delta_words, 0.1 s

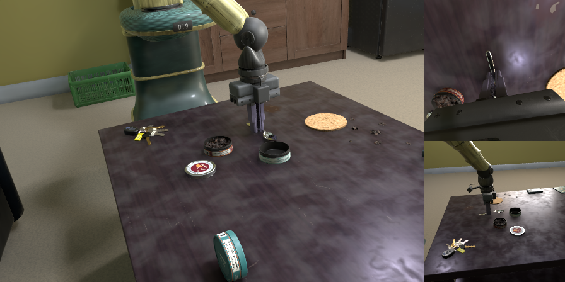R 67 406 892, 0 100 0, 92 0 39, 6. Camera 419, -5 44 90, 99 11 0

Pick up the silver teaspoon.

R left 3 up 12 tipaway 0 close 6
